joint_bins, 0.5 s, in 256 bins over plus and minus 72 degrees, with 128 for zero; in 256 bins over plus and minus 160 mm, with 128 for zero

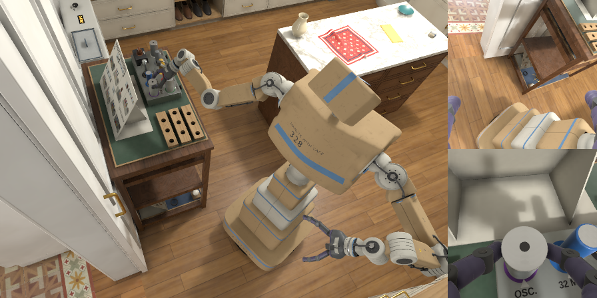R joints 44 36 88 73 18 -85 6, 267 -829 1020, 61 -40 -68, -53 -85 2, 37, tips 0 -26 145, 0 28 146. L joints 55 68 -28 128 -73 18 -151, 354 222 1148, 26 -69 -67, -61 -66 44, 126, tips 0 75 146, 0 -74 147. Torso joints 589. Base. Camera 843 177 2224, -41 -33 -85, -73 68 8

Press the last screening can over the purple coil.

128 128 130 126 127 130 127 46 128 129 128 128 128 129 128 128 128 128 128 128 128 255 128 128 128 128 128 128 128 128 128 128
